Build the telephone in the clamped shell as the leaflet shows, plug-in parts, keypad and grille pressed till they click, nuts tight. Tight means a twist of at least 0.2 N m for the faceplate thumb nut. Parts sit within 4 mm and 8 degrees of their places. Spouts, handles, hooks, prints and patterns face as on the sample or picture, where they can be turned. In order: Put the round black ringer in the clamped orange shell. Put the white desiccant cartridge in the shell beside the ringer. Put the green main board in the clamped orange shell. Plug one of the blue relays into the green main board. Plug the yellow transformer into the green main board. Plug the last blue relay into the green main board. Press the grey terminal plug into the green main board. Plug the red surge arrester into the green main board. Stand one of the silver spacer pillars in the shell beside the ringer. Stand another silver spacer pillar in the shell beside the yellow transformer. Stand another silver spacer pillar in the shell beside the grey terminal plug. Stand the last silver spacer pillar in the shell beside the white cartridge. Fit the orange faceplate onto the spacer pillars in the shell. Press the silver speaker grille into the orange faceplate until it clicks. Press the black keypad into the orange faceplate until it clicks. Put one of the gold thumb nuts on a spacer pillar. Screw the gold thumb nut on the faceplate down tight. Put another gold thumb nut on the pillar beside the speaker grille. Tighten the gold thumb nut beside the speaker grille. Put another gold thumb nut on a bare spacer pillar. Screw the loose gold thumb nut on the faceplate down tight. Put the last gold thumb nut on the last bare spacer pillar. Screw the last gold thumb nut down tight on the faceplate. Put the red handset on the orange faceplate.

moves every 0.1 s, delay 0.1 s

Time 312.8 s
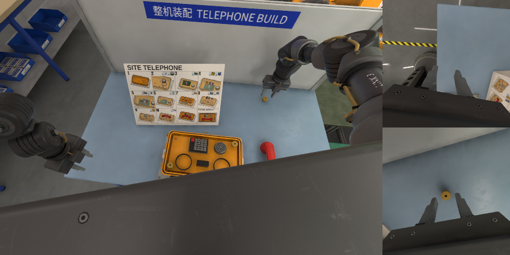C563 R598685384500600500599500488043e595578333 L401653287500600500528500596041e350554274

R499517499
R499511500
R501506500
hold
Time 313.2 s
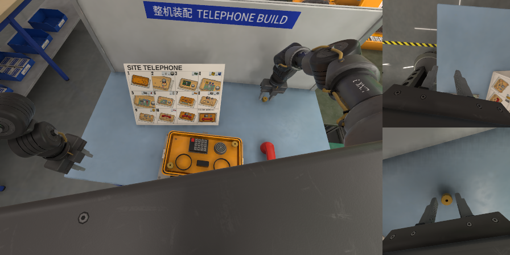C563 R598690384500600500599500488043e592582332 L402653287500600500528500596041e350554274

hold
hold
R500499500500500500472
hold
hold
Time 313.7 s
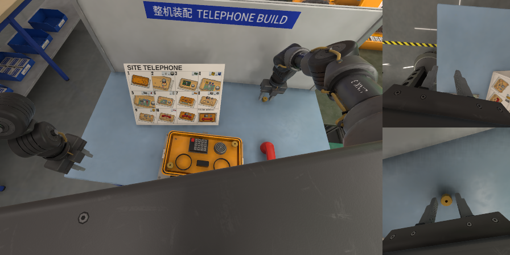C563 R598690384500600500599500488039e592583332 L402653287500600500528500596041e350554274

hold
hold
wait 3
R499492499
R498482498500499500500
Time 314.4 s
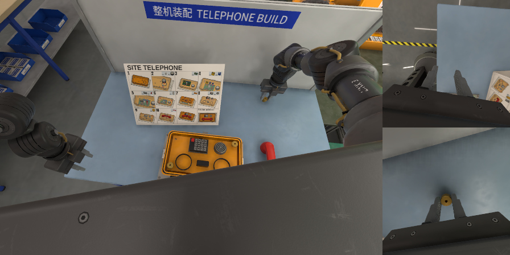C563 R598689383500600500599500488026e592582332 L402653287500600500528500596041e350554274

R493467493500495500500
R485457485500489500500
R471455474500479500500
R459460464499471500500
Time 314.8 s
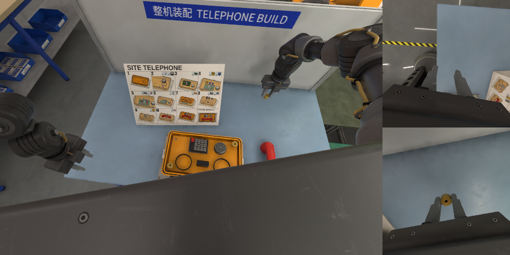C563 R592675379500600501600500502026e605567331 L401653287500600500528500596041e350554274

R450469458499465500500
R445478456499462500500
R443486456499461500500
R441491457499460500500
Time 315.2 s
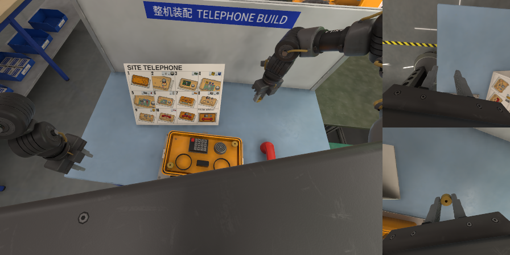C563 R575666365500600501590499543026e609559330 L402653287500600500528500596041e350554274

R439495458499459500500
R438498460499459500500
R437499461499459500500
R437500463499460500500
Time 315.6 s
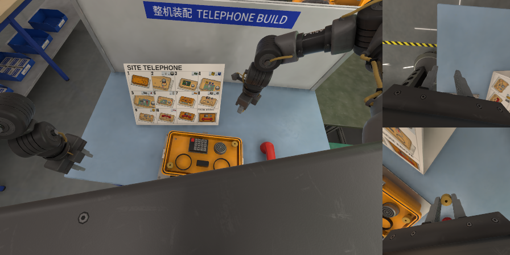C563 R549664347501600500549499587026e596557336 L401653287500600500528500596041e350554274

R436500465500460500500
R434500468500459500500
R434500470500459500500
R433500471499460500500
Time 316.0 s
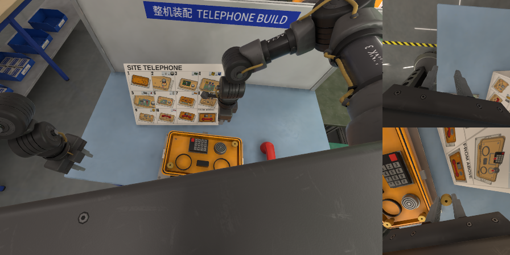C563 R524664335501600500496500600026e572559342 L401653287500600500528500596041e350554274

R432500473499460500500
R432500475500461500500
R434500477500462501500e429498492
R440501480500465501500
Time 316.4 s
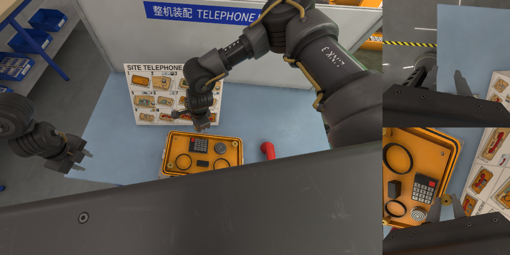C563 R501664326501600500451500587026e551560342 L402653287500600500528500596041e350554274

R449502485500470500500
R459503489500477500500
R475506494500485500500
R487509497500492501500
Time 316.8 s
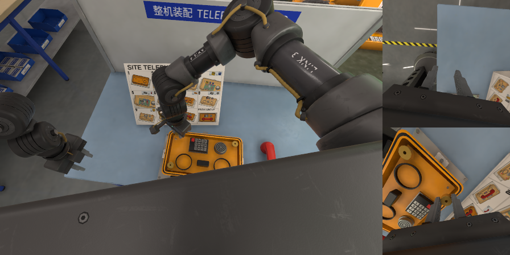C563 R481665320501600500421501562026e527560337 L402653287500600500528500596041e350554274

R497509499
R500506500
hold
R500501500
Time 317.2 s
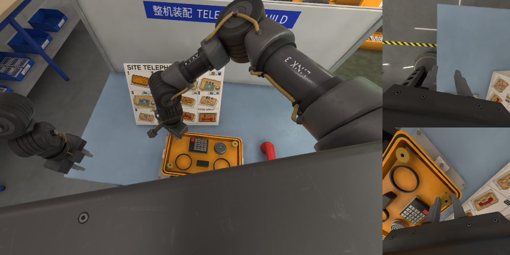C563 R480668320500600500420500560026e526562336 L401653287500600500528500596041e350554274

hold
hold
hold
R500501500
R500503499
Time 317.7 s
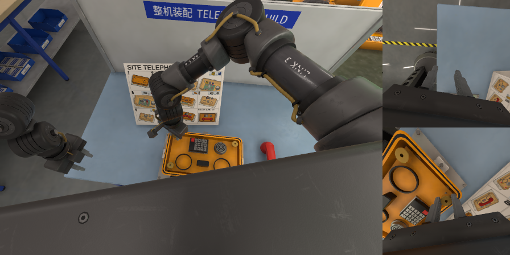C563 R480668320500600500420500560026e526562336 L402653287500600500528500596041e350554274

R500507499
R500509499
R500508499
R500505499501501500500e502510499
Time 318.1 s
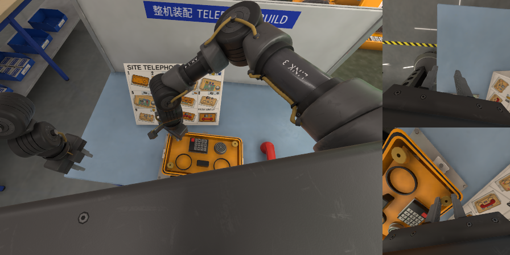C563 R480671319500600500420500560026e526565336 L402653287500600500528500596041e350554274

R500503500501507500500e507514500
R501503500500517500500
R501503500500536501500
R501503500500554500500
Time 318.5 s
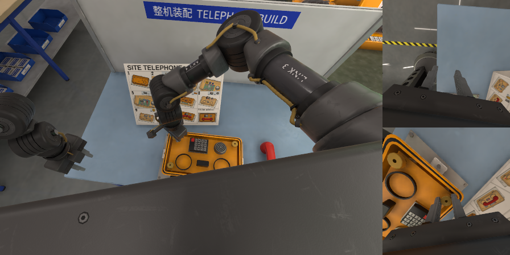C563 R479672319500600500429500571026e527568336 L401653288500600500528500596041e350554274

R501503500500565500500
R501503500500567500500e508515499
R501503500500567500500
R501503500501568500500
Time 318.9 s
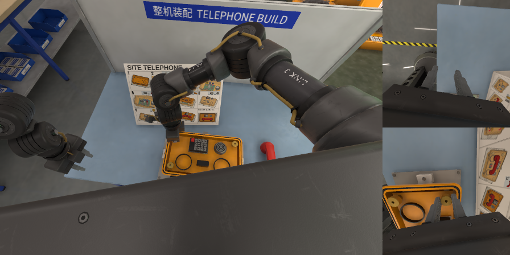C563 R479672319500600500504500600026e531574336 L402653287500600500528500596041e350554274

R501503500501567500500e505512498
R501503500500567500500e501504499
R501503500500567500500e501501500
R501503500500568500500e500501500
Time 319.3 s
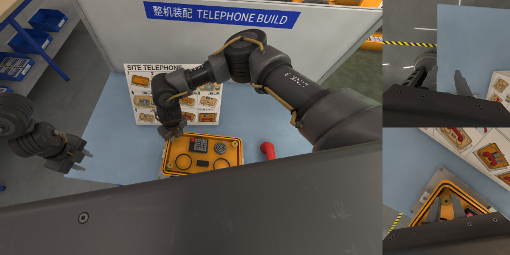C563 R480672320500600500586500551026e532577335 L401653288500600500528500596041e350554274

R501503499500567500500e500501500
R501503499500567500500e499502499
R501503499500567500500e498501499
R500503499500567500500e500503499
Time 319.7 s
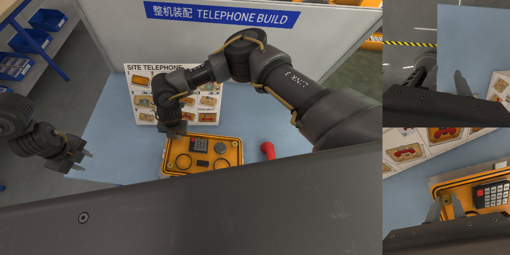C563 R480672320500600500594500465026e532577335 L401653287500600500528500596041e350554274

R500503499501567500500e499502499
R500503499501567500500e500504499
R500503499500567500500e499499500
R500503499500567501500
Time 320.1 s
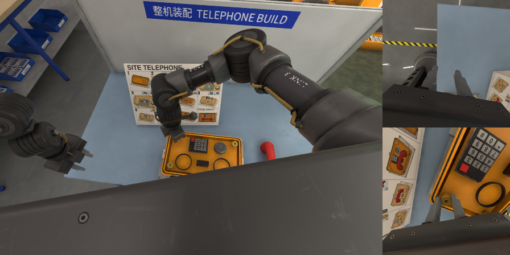C563 R480672320501600500543500409026e532577335 L401653288500600500528500596041e350554274

R500503499500567501500e499502499
R500503500500567501500e501504499
R500503500500568500500e499499500
R500503500500565500500
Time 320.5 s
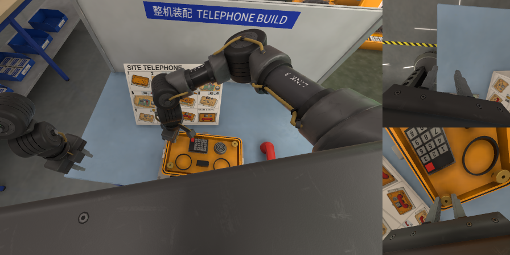C563 R480672319500600500457500410026e532578335 L401653288500600500528500596041e350554274

R500503500500551500500e502508498
R500503500500532500500
R500503500501516500500
hold
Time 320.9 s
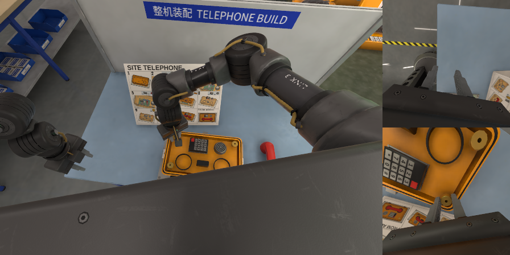C563 R480672319500600500414500449026e533580335 L401653288500600500528500596041e350554274

hold
hold
R500500500500500500500
hold
hold
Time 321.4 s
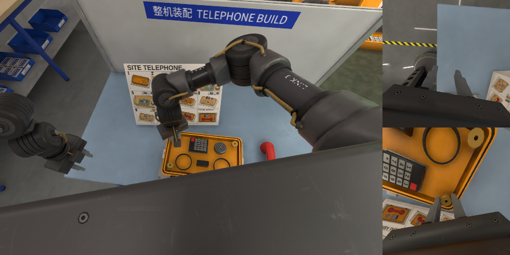C563 R480672319500600500412500452026e533580335 L401653287500600500528500596041e350554274

hold
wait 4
R500501500500488500510
R500502500500474500508
R500503500500455500500
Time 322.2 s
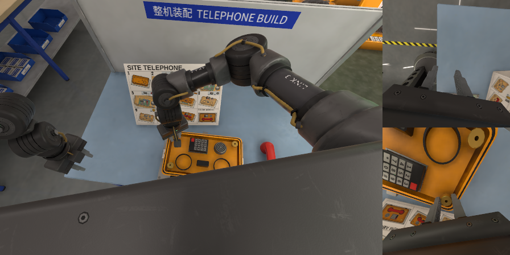C563 R480672319500600500417500444027e533579335 L401653287500600500528500596041e350554274

R500502500500443500500e492485502
R501500500500435500500
R501498500500433500500
R501499501500434499500
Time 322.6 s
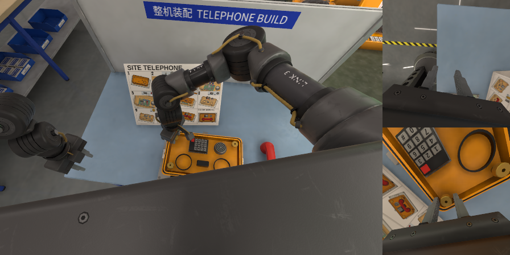C563 R480673319500600500478500402034e531573336 L402653287500600500528500596041e350554274

R501499501500434499500e488482500
R500500501500434500500
R500500500500433500500e494489500
R500500499500433500500
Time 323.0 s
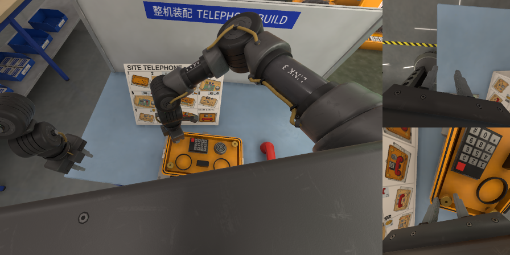C563 R480672320500600500552500415034e527568336 L402653287500600500528500596041e350554274

R500499500500434500500e498497500
R500499500500433500500e500501500
R500499500500434500500e500501500
R500500500500434500500e501501500
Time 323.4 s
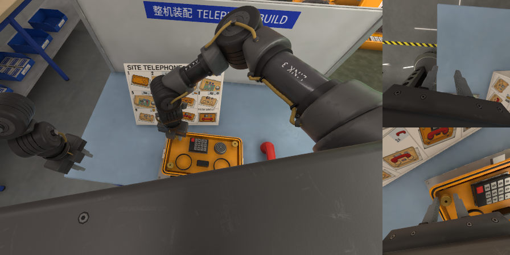C563 R480672319500600500599500487034e527566336 L402653287500600500528500596041e350554274

R501500500500434500500e500499500
R500500500500433500500e500500500
R500499500500433500500e500500500
R500499500500433500500e499499500
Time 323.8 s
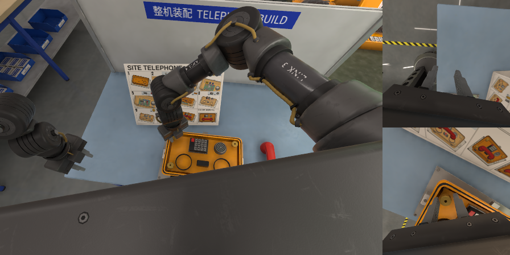C563 R480672319500600500565500576034e526566336 L402653287500600500528500596041e350554274

R500499500500433500500e500501500
R501500500500433500500e500501500
R500500500500433500500e500500500
R501500500500433500500e500500500
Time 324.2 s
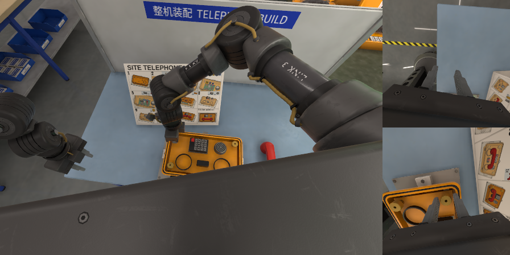C563 R480672319500600500493500600034e527566336 L402653287500600500528500596041e350554274

R500499500500433500500e499498500
R500499500500433500500e500500500
R500500500500435500500
R500500500500446500500
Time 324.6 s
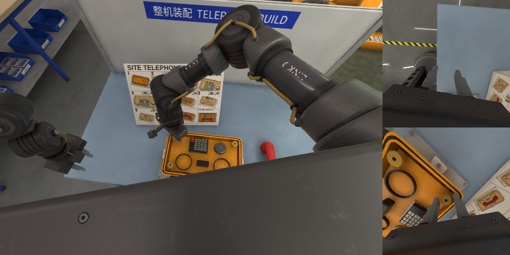C563 R480672319500600500418500558034e526566336 L402653287500600500528500596041e350554274

R500499500500460500500
R500499500500477500500
hold
hold
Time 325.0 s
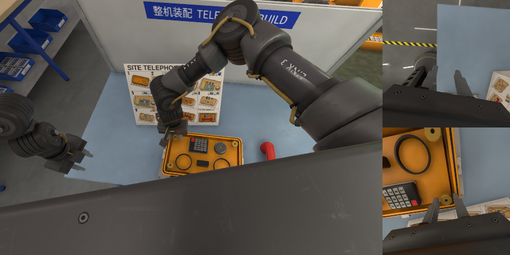C563 R480672320500600500400500503034e524563336 L402653287500600500528500596041e350554274

hold
R500500500500515500487
R500500500500530500500
R500500499500548500500
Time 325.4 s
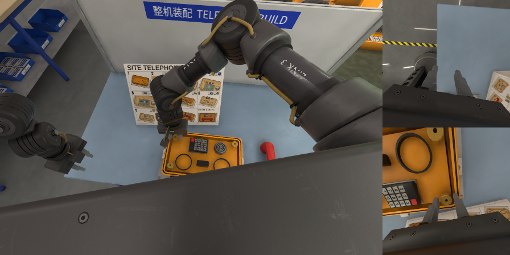C563 R480672319500600500401500513031e525564336 L402653287500600500528500596041e350554274

R501500499500558500500
R500500499500564500500
R500500500500567500500
R500501500500567501500
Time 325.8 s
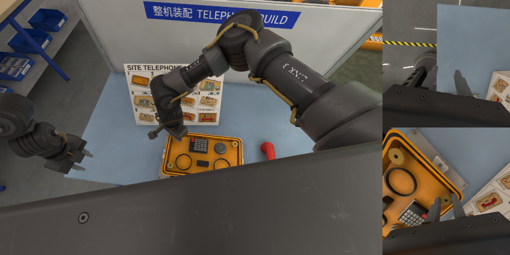C563 R480672319501600500438500578026e529571336 L402653287500600500528500596041e350554274

R500501500500567501500
R500501500500566501500
R500501500500566500500e503508499
R500501500500566500500e501505499
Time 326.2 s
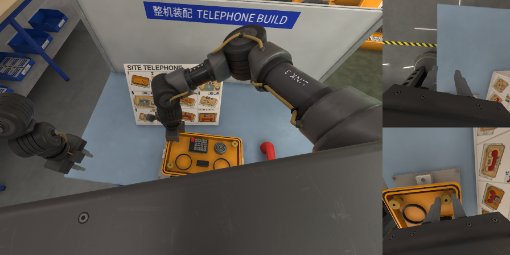C563 R480672319500600500511500599026e532576336 L402653287500600500528500596041e350554274

R500501501500567500500e499499500
R500501501500567500500e501501500
R500501501500567500500e499499500
R500501501501567500500e499499500
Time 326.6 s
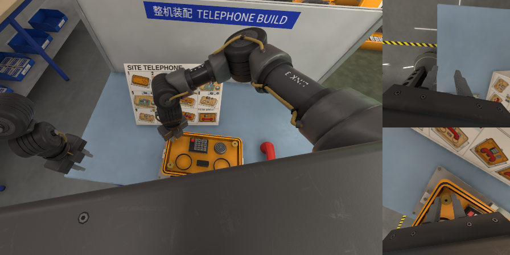C563 R480672319500600500584500555026e532577336 L402653288500600500528500596041e350554274

R500500501501567500500e500500500
R501500501500566500500e501501500
R501501501500566500500e501501500
R501501501500567500500e499498500
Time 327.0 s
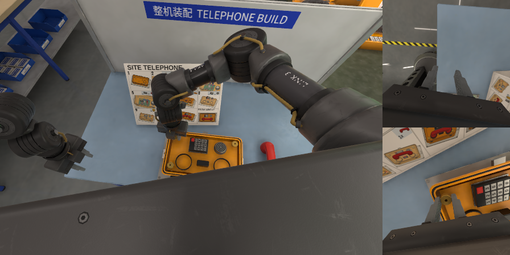C563 R480672319500600500592500460026e532577335 L402653287500600500528500596041e350554274

R501501501501568500500e500501500
R501501501500567500500e500500500
R501500501500566500500e501502500
R502500501500566500500e499499500
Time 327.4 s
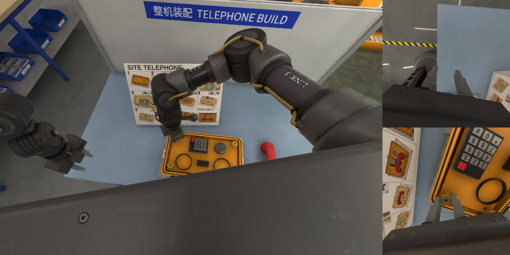C563 R480672319500600500526500403026e532577335 L402653287500600500528500596041e350554274

R502501500500567500500e501502500
R502501500500567500500e499499500
R502501500500565500500
R501501500500556500500e501507498
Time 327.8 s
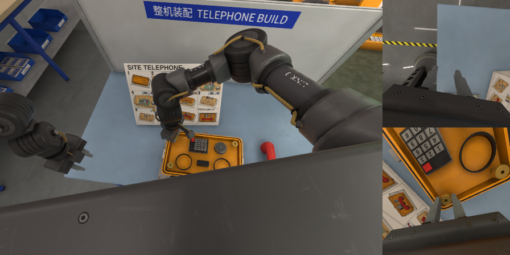C563 R480672319500600500442500419026e533578335 L402653287500600500528500596041e350554274

R501501500500544500500
R501500500500526500500
R501500499500511500500
hold
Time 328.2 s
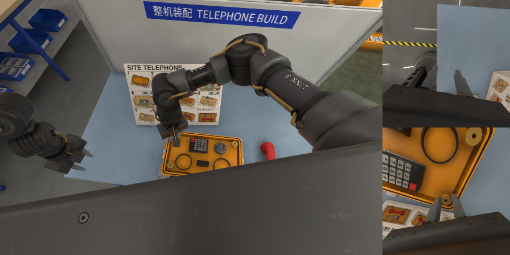C563 R480672320500600500409500458026e533580335 L402653287500600500528500596041e350554274

hold
hold
R501500499500488500510
R501500499500473500508
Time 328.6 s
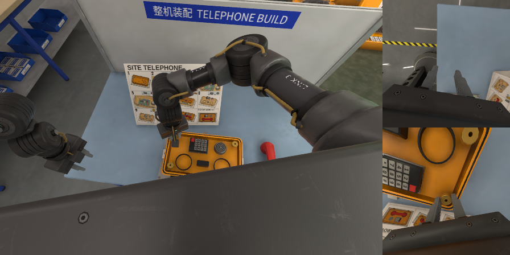C563 R480672319500600500411500455026e534580335 L402653287500600500528500596041e350554274

R501500499500455500500
R501500500500442500500e493483503
R500500500500435500500
R500500501500434499500
